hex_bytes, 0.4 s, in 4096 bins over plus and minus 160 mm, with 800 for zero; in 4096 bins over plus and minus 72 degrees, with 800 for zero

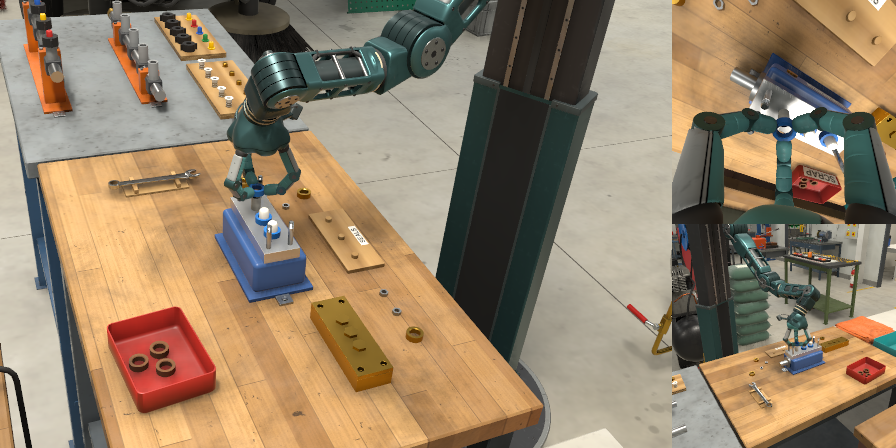R -71 692 1117, 0 100 0, 41 0 -91, 21, tips 0 -18 135, 17 10 136, -16 9 136. Base. Camera 807, 5 55 83, 100 -9 0

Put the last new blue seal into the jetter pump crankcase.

7F08018B0800800800F5580088078D77A7A373688A7AE741800800800
